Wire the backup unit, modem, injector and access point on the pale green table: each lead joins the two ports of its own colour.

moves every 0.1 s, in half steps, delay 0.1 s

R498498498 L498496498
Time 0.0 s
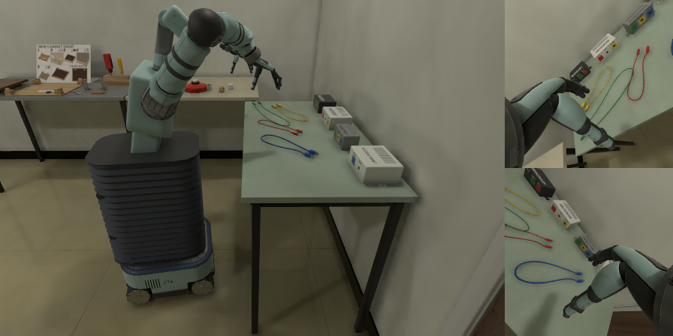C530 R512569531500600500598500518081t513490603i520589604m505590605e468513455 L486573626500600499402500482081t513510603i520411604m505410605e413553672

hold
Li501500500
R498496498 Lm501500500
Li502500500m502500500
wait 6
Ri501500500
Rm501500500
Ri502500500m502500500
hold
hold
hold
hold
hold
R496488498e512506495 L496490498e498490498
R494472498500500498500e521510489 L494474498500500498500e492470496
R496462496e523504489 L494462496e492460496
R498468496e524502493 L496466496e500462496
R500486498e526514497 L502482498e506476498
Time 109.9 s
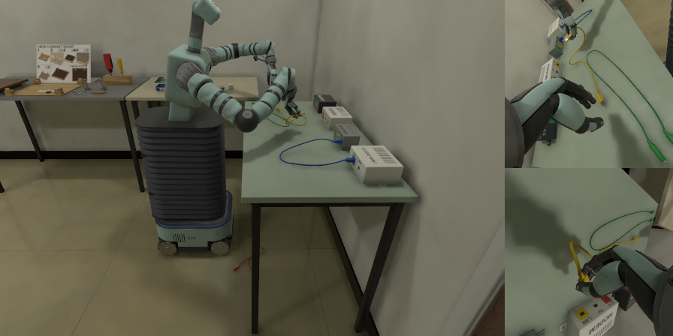C530 R555613574563576485464546581010t513526605i520549605m506548604e492598516 L526601676492599513457485589027t513480604i520441606m506441605e468563740

R555496413543540512500 L470496608487532485500
R556504419540538508500 L477496587489526487500
R556514429536532504500 L485496559493518490500
R551524449526524501500 L492498533496510494500
R540532472514514499500 L495498514
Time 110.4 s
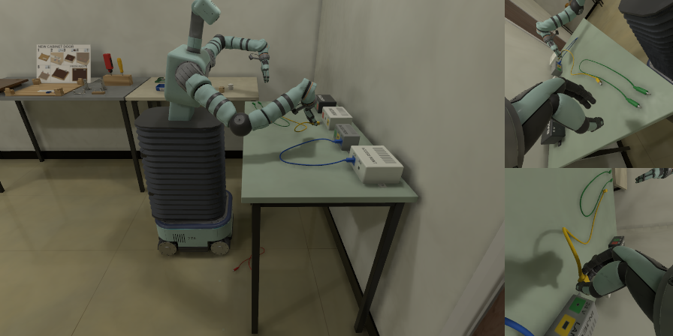C530 R570615551550586498493507600010t513526605i520549605m506548604e488601512 L520600701510600502482500598027t513480604i520441606m506441605e445551746

R529528488506506500500
R516518499
R506510502
hold
hold
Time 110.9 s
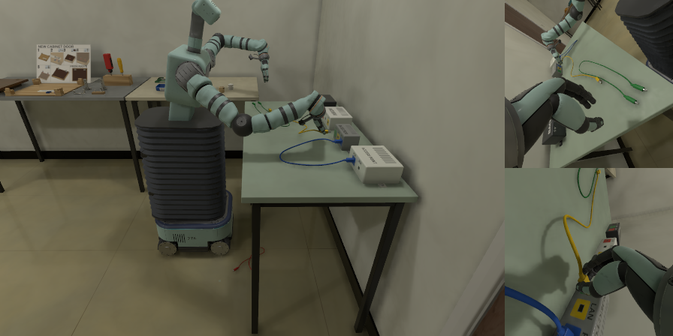C530 R578622548550587501500499600010t513526605i520549605m506548604e490602516 L520600702510599501483501599027t513480604i520441606m506441605e444550746

hold
hold
hold
L496498498
L494498498
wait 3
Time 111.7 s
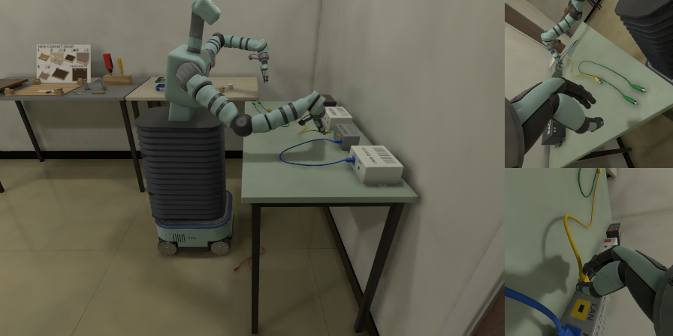C530 R578622548550587500500500600010t513526605i520549605m506548604e490603516 L519601702510599501483501599027t513480604i520441606m506441605e444550746

R502500498
R506502494
R511506489502498498500
R515512485
R517514483502498500500
R517510485502498500500
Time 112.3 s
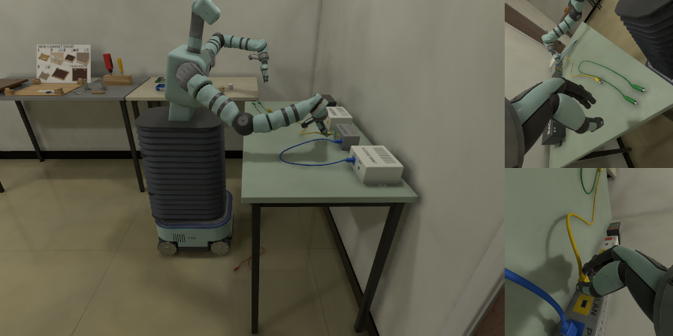C530 R581624546551586502499499600010t513526605i520549605m506548604e491602518 L519600702510599501483501599027t513480604i520441606m506441605e444550746

R514506491
R508502496
R506498498
R508498498
R510496497
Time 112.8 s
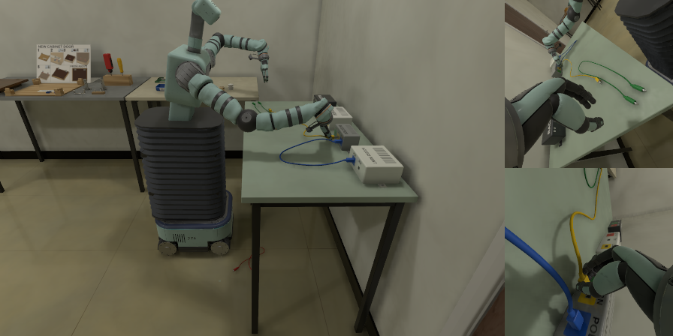C530 R585627544550586503498498600010t513526605i520549605m506548604e494599521 L519600702510599501483501599027t513480604i520441606m506441605e444550746

R510496499
R506498500
R504496498
R504498498
hold
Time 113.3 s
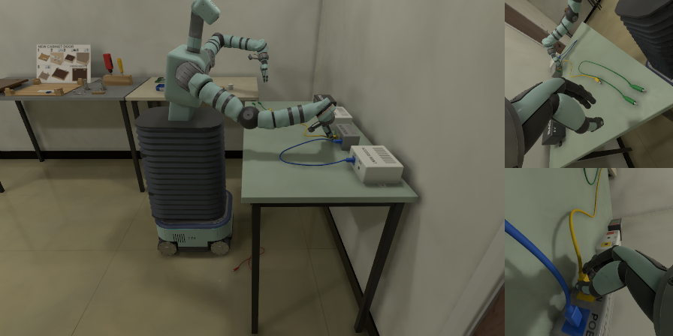C530 R587626543550586503498498600010t514526605i520549605m506548604e497597522 L519600702510599501483501599027t513480604i520441606m506441605e444550746

hold
hold
hold
R502496498t500520492i498489496m498490496
R504496498t502533483i496483492m498483491
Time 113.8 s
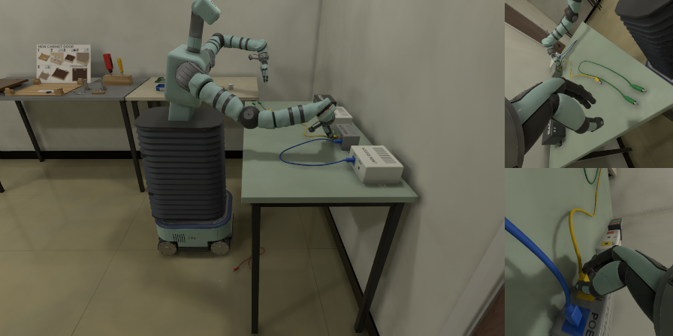C530 R587627543550586503498498600010t514526605i521549605m506549604e497597523 L519600702510599501483501599027t513480604i520441606m506441605e444550746

R508498496t505542473i495477488m498478487
R510498495m499478486
R514496493i498475487m499477486
R516498491
R514498491t505540474m498476485
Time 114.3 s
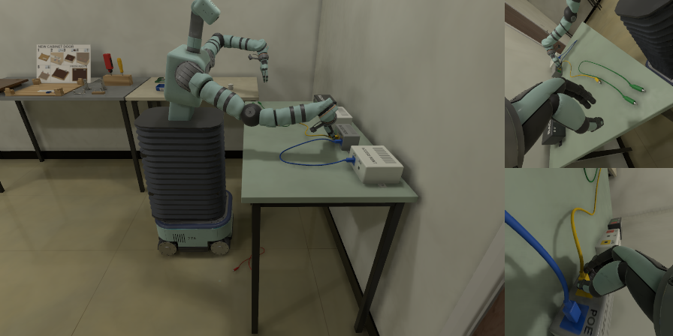C530 R589626543550586503497498600008t513529604i519550605m505549605e499594524 L519600703510599501483501599027t513480604i520441606m506441605e444550746

R516498491t506541472i496477488m498477486
R518500491
R516500491
R514500491
hold
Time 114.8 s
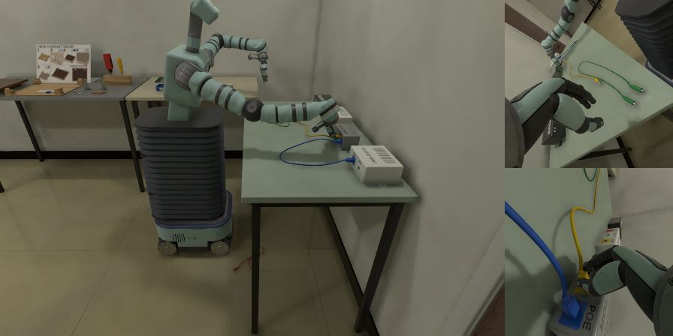C530 R590626542550586503497498600008t516530603i521551606m506551605e501591526 L518600703511599501483501599027t513480604i520441606m506441605e444550746

hold
R514502491
R516502491
R516502491
R518504491
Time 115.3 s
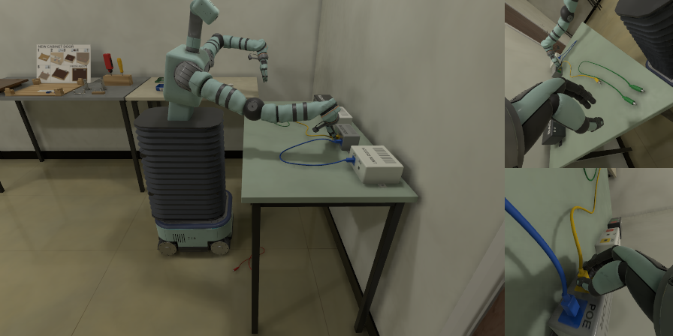C530 R590626542550587504496498600008t517531603i521552606m507552606e502590527 L518600703511599501483501599027t513480604i520441606m506441605e445551746

hold
Rt502537474
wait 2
R512504493t500533480i495477490m497477488
Rt499527485i495480492m497480490
R508502494t498524488i496482493m498482491
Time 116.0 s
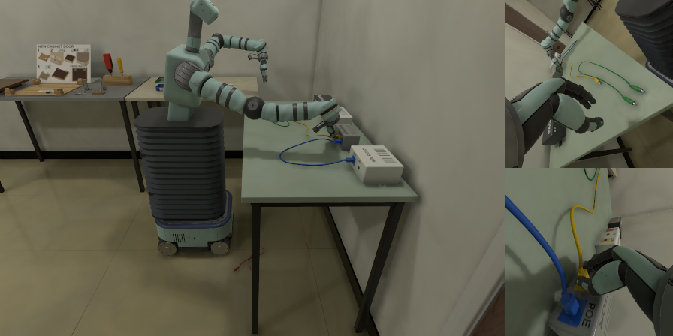C530 R591626542550586504496498600008t519532603i521553606m507552606e502590527 L518600703511599501483501599027t513480604i520441606m506441605e445551746

R504500496t498521491i498483494m498483493
R500498498t497519491i499484494m496484493
R496498498t497519492i498485495m495485494
R496498498t497518492i499486495m496486494
R496496498t498517493i499487495
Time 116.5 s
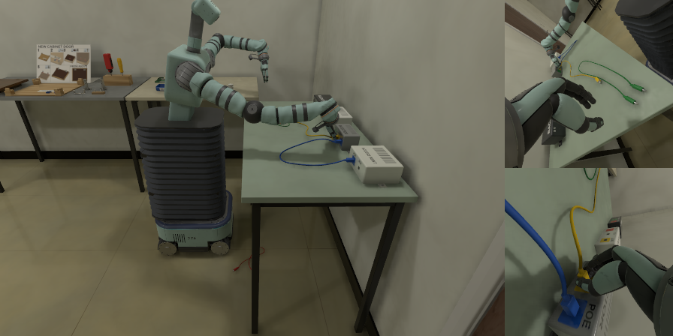C530 R590626542550586503497498600009t517530603i519552606m506552606e500593525 L519601702510599501483501599027t513480604i520441606m506441605e444550746

Rm499487494
Ri498488496m499488495
Rt499517493
hold
Rt499513496i498491497m500491497
Rt500504499i499497499m500497499
Rt500499500i500501500m500501500
Rt500499500
